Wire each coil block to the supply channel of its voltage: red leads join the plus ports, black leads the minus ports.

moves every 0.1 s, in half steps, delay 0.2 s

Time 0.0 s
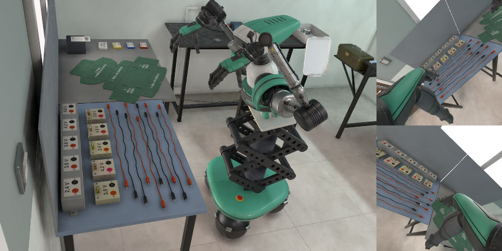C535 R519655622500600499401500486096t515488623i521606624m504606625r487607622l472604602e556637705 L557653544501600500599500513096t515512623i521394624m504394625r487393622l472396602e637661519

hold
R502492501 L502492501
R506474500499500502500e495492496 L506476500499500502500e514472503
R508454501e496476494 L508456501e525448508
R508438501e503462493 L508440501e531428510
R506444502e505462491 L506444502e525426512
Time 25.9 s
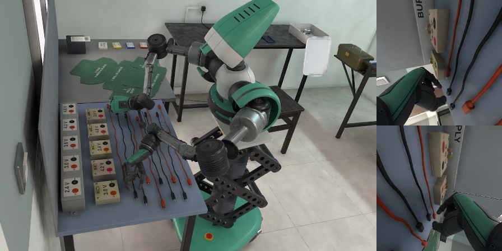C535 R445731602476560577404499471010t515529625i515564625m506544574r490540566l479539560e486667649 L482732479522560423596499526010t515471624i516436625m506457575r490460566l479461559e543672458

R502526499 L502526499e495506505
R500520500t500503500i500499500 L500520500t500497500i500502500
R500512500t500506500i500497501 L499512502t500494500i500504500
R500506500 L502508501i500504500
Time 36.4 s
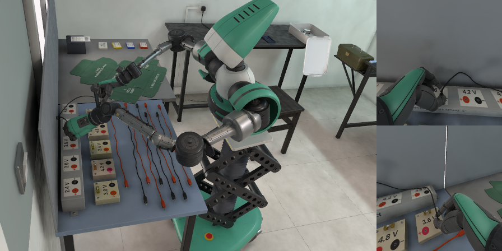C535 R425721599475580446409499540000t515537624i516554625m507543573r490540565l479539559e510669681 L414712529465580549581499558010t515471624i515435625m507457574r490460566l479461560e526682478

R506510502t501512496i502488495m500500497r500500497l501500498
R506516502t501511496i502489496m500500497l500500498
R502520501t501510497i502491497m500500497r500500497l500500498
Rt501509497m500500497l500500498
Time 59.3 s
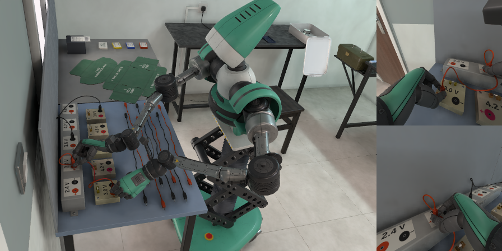C535 R424721493446572456421474555000t527541622i516557625m507545563r490543556l478542551e501682578 L466728471446579528556510582000t521461623i516442626m506455562r489457556l478458550e581673445

R490496499
R490496499
hold
R491498502
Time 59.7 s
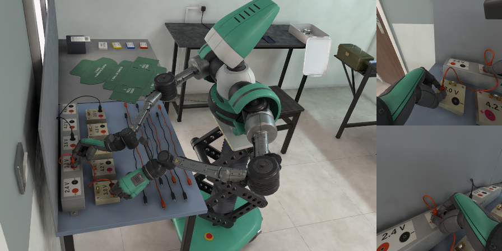C535 R424721493447573457420475555000t526540622i516557625m507545563r490543556l478542551e500681577 L465728471446579528556510582000t522461622i516442625m506455562r489457556l478458550e581673445

hold
hold
hold
L499504502t500474487i506529485
L501508502t500478490i505526488
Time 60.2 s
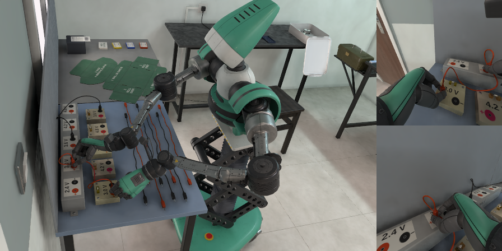C535 R424721493448573457420476555000t526540622i516557625m507545563r490543556l478542551e500680578 L465728471446579528556510582000t522461622i516442625m506455562r489457556l478458550e581673445

L501514502t499480491i504524489
L501518502t499482492i504522490
L501520502t499483493i503521491
L500520500t498485494
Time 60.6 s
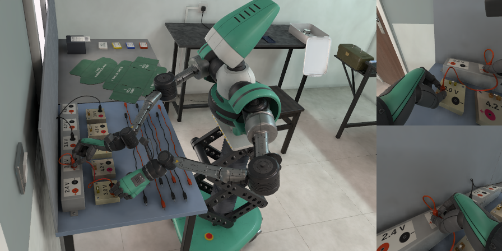C535 R424721493448573457420476555000t526539622i516557625m507545563r490543556l478542551e500680578 L466729471445579528556510582000t522461622i519441626m506455563r489457556l478458550e581673445

Lt498486494i500521491
L500518500t498486495i500520492
Lt498487495
hold
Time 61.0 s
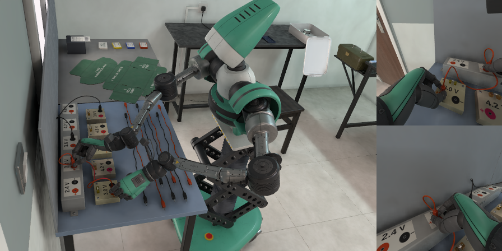C535 R424721493448573457420476555000t526539622i516557625m507545563r490543556l478542551e501680577 L465729471445579528556511582000t522461622i517441626m506455563r489457556l478458550e581673445

Li503518493
R494500500 L502512501
R496500501 L502502501
R498500501t495528486i507467482m500500501r500500501l500499501 L500498500t499494498i502509497
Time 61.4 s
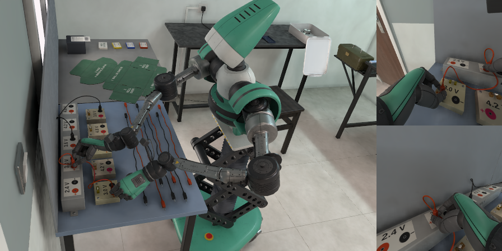C535 R424721493447573457420476555000t526540622i516557625m507545563r490543556l478542551e500680577 L466729471445579528556511582000t523461622i516441625m506455562r489457556l478458550e581673445

Rt494514495i503481492m500499505r500500503l501498502 Lt501500500i500501500
Rt491498501i500498499m499499509r500496506l501499505 Lt501501500i500499500
Rt490492502i499505500m500499506r500496506l501498505 Lt500501500
Rt488492502r500498506
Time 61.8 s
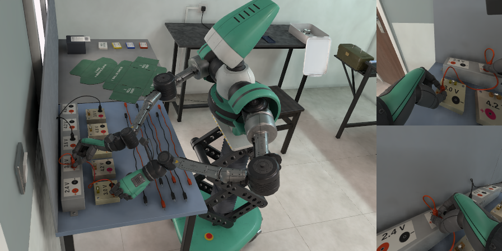C535 R424721493447573457420475555000t526538623i516558625m507544568r490542559l478540553e500681578 L466729471446579528556510582000t523462623i515439626m506455563r489457556l478458550e582673445

Rt490495500i499505500m500500502r500500504l500500502
Rt490495500i500502500r500501503l500500502
Rt490496500m500500502 L500500500
Rt490496500m500500502l500500502 Lt500500499
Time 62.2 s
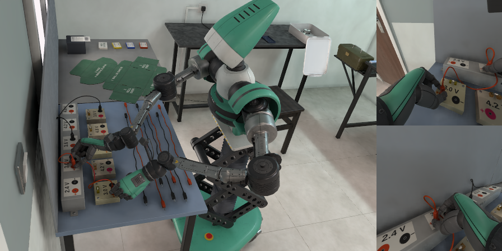C535 R424720493447573457421475556005t518533624i515562625m506544572r490540566l478540558e500680578 L466729471446579528556510582002t523463623i516439626m506455563r489457556l478458550e582673445

Li500500499
R497498503498500493500i500499500l500500501 L498492499502500499500
R493484502490500483500t491495500 L494480498508500494500t500499500
R489470503484500475500t492495500 L493470496513500491500t493505502i500501500m500502512r501503510l501503509
R489460501483500472500t497498500 L493466496513500491500t493498500i501508498m500502510r501503509l501503508
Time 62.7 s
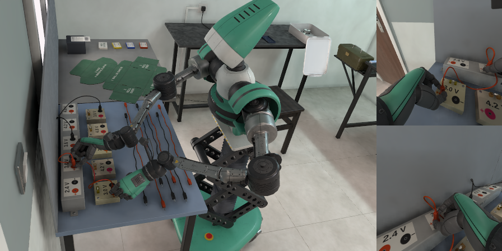C535 R423719493451574455420481556007t512530624i516562625m507544574r490540566l478539559e499679579 L465728470447580530557507582002t523463622i516438625m506455563r489457556l478458550e582672444

R494466500485500479500t505502500e487474511 L494472498510500493500t495491497i502514495m500500505r500501504l501501504
R498482499t506503500 L498484499t500485495i503517494m500500497r500500497l501499498
R499494498497500497500t506503500 Lt501490497i502510497r500500497
R500500500 Lt500492498i501508498m500500497r500500497l501499498
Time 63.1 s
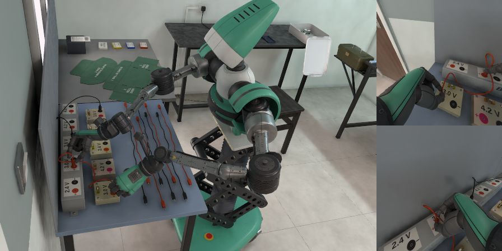C535 R422713493461576447418498558008t512530624i516561625m507544574r490540566l478539559e497675581 L464723470451580535557498582000t516462622i517446623m506456570r490459562l479460556e581671444

Lt500494498i500505498m500500497r500500497l500500498
Lt500496499i500504499m500500497l500500498
Lt500498500i500502500m500500497r500499497l500500498
Lt500500501i500501500m500499498r499499499l500499499
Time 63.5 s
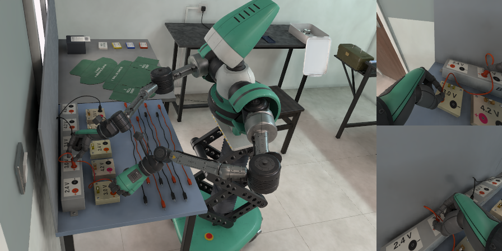C535 R422713493462576447418499557006t515531624i516561625m507544574r490540566l478539559e497675581 L464723470451580535557498582000t516462623i516446624m506457566r490459559l479460553e581671444

R502500499t500504500i500496500 L500500500t500495499i501505499m500499500
R504498499 L498502499t501487496i502512496
R506498500t500504500i501496500 Lt502483493i503516493m500499500r500499500
Ri500499500 Li503516493m500500499r500499499l500500499
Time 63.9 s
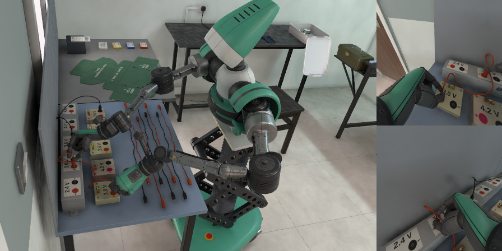C535 R422713492462576447418499557002t515534624i516559625m507544574r490540566l478539559e497675581 L464723470451580535557498582000t516462623i517447624m506456565r490459558l478459552e581671444

R502502499t500504499i501495499r500500499l501500500 L501504502t501486495i502513495
R502506499t500501500i500499500r500499500 L503506503t500491497i500507497
R504512499t500503499i500496499r500500499 L503512503t499494498i499504498m500500501r500500501l501501501
R504518499t501510497i502489496m500500497r500500498l500500498 L504520501t500493498i501506498m500500502r500500502l501501502
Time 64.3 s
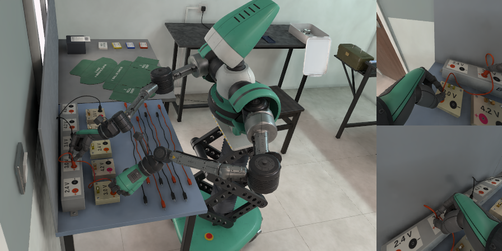C535 R423713492462576447418499558000t515537624i516556625m506544574r490540566l479539559e497675581 L464723470451580535557498582000t516462623i517447624m506455564r490458557l478459552e581671444

R500518500t501515494i503484493r500500497 L502524501t500492498i501507498
Rt500512496i502487495m500500497r500500497l500500497 L501522498t499491497i501509497
Rt499513496i501487495m500500497r500500497 Lt498495499i500505499m500500501
Rt499514495i502486494m500500497r500500497l501501498 Lt498496499m500501502r500501501l500500501
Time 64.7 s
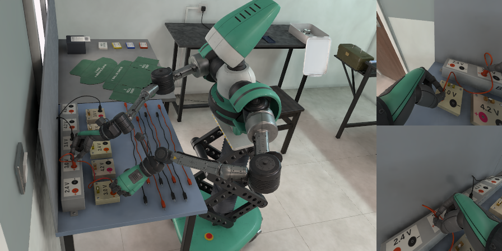C535 R424714493461575447418499557000t518538623i517554625m507544571r490540563l479540557e497676581 L465724471450579535557499582000t518461623i517447625m507455566r490458559l479460554e581671444

Rt500516494i503485494m500500497r500500497l501501498
Rt500517493i503484493m500500497r500500497l500501498 Lt498495498i501505498r500501502
R497516497 L501520498m500500501l501500501
R495518496t499517493i501483492m500500497r500501498l500500498 L501522498
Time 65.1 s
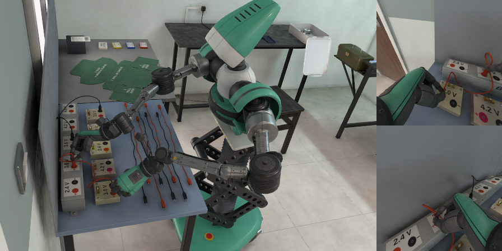C535 R424714493461575446418499557000t518538624i518554625m507544567r490540560l479541554e497676581 L465724470450579535557499582000t518462624i517447625m507456568r490459560l478460554e581671444

R495526496 L503530497t498494499m500500501
R497536497m500500497r500501498l500501498 L501538496
R499546498 L501546496
R497546497 L498552499
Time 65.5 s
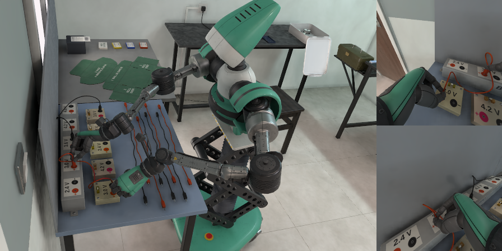C535 R424715493461575446418498557000t517539623i517553624m507544564r490541557l479541552e497677581 L465724470450579535557500582000t519462624i517447624m507456569r490459561l479460555e582671444

R497550497m500501499r499501499l500500499 L496550499
R495548494 L496548501
R495532494 L494532500
R496514493t499516494i502485493r500501500 L494514500
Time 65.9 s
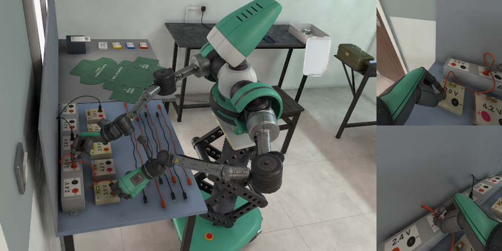C535 R424715493459574446418497558000t518539623i518553624m507545563r490542556l478542551e498678580 L466725470448578535557500582000t520461624i517447624m507456569r490459561l479460555e582672444

R494496492t499510496i501491496m500500502r500500501l500499501 L493496502t495498499i499501499m500500501r500500501l500500501
R493482494t497499500i499502500m500499507r500499504l501499503 L493482502t496505500i499494501m500500504r500500502l500500502
R495478495t497491501i498510501m500499510r500498508l501498507 L495480503t497509501i499490501m500500505l500500503
Rt499491501i497511501m500499508r500499506l501499505 Lt499509501i499490501r500500502l500500502
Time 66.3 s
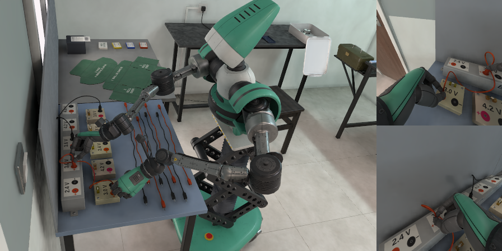C535 R423715492462576447418499558000t516538623i517555624m507544565r490541557l478541552e497677581 L465724470451580535557498582000t516463624i516445625m507456570r490459562l479460556e582671444

Rt500492501i498509501m499500505 Li499494500r500500502l500500502
Rt500497500i499503500r500500502l500500502 Lt499502500r500500502
Rt500499500r500500502 Ll500501501
Rr500500502l500500502 Lr500501501
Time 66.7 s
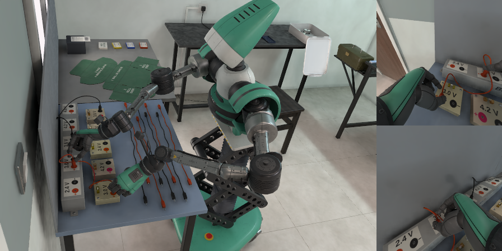C535 R423712492462576447418499557010t515529624i515565625m506544574r490540564l479540557e497676581 L465722470451580535557498582010t515471625i515436625m507456574r490459565l478460559e582671444

hold
R500502500r500500501 L500502500l501500500
R500504500
hold
hold
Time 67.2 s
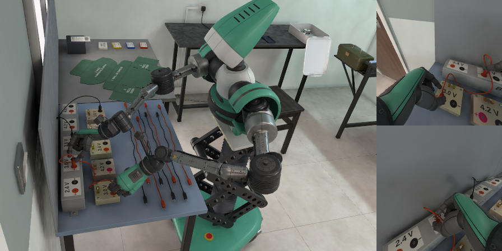C535 R423712492462576447418499557010t515529624i515564625m506544574r490540566l478539559e497676580 L465722470451580535557498582010t515471625i515436625m507456574r490460566l479461559e582671444

hold
R507488510 L508472494
R513476520502498499500e472482532 L518444488498500499500
R516466532513494498500e468468539 L522426490491504493500
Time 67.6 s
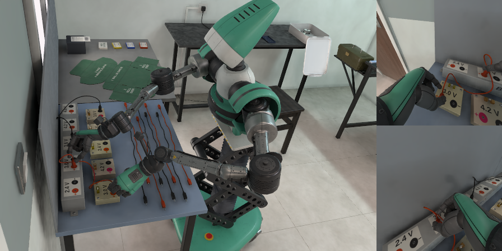C535 R423713492462576447418499557010t515529624i515564625m506544574r490540566l478540559e496676581 L465722470451580535557498582010t515471625i515436625m507456574r490460566l479461559e582670444

R516468540524490496500e473466536 L520430497483510487500
R515476548533488495500e477472537 L516446502476512481500
R516484554535486493500 L513464506473512480500
R519492566538486492500 L512480508471512479500e477488500
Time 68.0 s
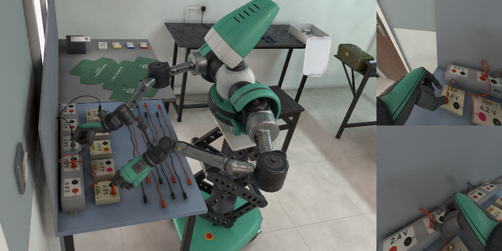C535 R427707499465581454416494553010t515529624i515564625m506544574r490540566l478540559e490670589 L469709468457585530560502580010t515471625i515436625m507456574r490460566l479461559e585667444

R522494577538484492500 L514488508471514479500
R525496588538484492500 L518494509471514479500
R527498593537486494500 L520498510471512479500
R529500596539486495500e483480568 L520498510471512479500
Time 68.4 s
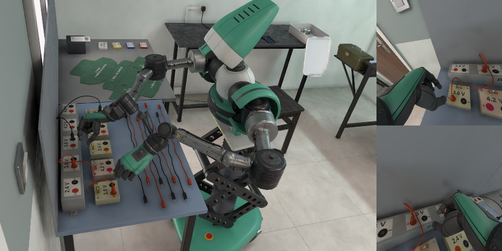C535 R431705513473592473410486542010t515529624i515564625m506544574r490540566l478540559e485667601 L472705469472595515568508573010t515471625i515436625m507456574r490460566l479461559e581665444

R529500596540486493500e486476565 L520500510471512479500
R527500595538486492500e490478564 L520500510471514479500
R527500593538486492500e493482562 L520502510471514479500
R527500593538486492500e497480562 L518500509473512480500
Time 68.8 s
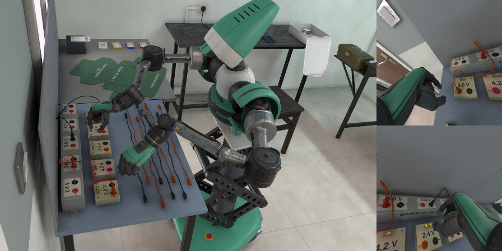C535 R437705533479598495406481528010t515529624i515564625m506544574r490540566l478540559e482663615 L477705470486599496575513565010t515471625i515436625m507456574r490460566l479461559e576664444

R529502594540486493500 L520504510473512480500
R529504596540486493500 L520504510471512479500
R529512596538486492500 L520512510471512479500
R529520596538486492500 L520520510471512479500
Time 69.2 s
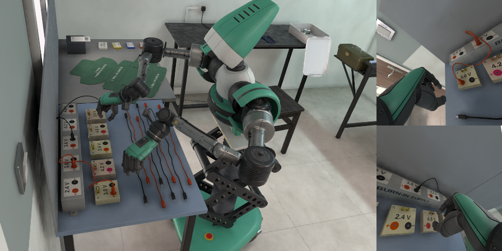C535 R443705553483597519403480513010t515529624i515564625m506544574r490540566l478540559e482659627 L481705471499597477583514555010t515471625i515436625m507456574r490460566l479461559e572664445

R529526594537486494500e509490557 L520528510471512479500
R530534592537484494500 L520536510471512479500
R528540591538486492500 L521544508471512479500
R526548584538486492500 L521552508471512477500
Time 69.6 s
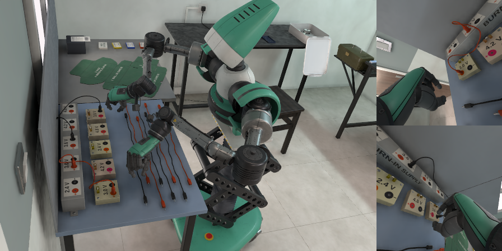C535 R449709573484590541401483498010t515529624i515564625m506544574r490540566l478540559e484658639 L486710472510590457589512545010t515471625i515436625m507456574r490460566l479461559e567665446

R525554574538486492500 L517558507473512480500
R521556558537486494500 L512558508473512480500e468518512
R516554546535488493500 L510556507473512480500e465514513
R512546532533488495500 L507548504474512482500e466512515
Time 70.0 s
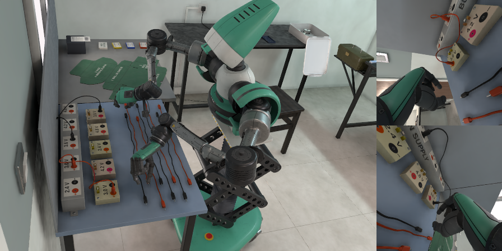C535 R455719590483577562402490485010t515529624i515564625m506544574r490540566l478540559e485660646 L490720473517577439594506535010t515471625i515436625m507456574r490460566l479461559e561669448

R508538521526490495500 L505540504479510486500
R504534509520492497500 L503536503484506489500
R503534503513494498500 L501536502490504493500
R502522499 L500524500
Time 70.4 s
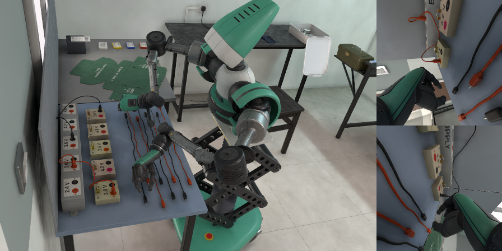C535 R456727597480563575403498476010t515529624i515564625m506544574r490540566l478540559e485663644 L492729473520564426596500527010t515471625i515436625m507456574r490460566l479461559e555672451

R500508500
R500498500500500500500 L500500500500500500500
hold
hold
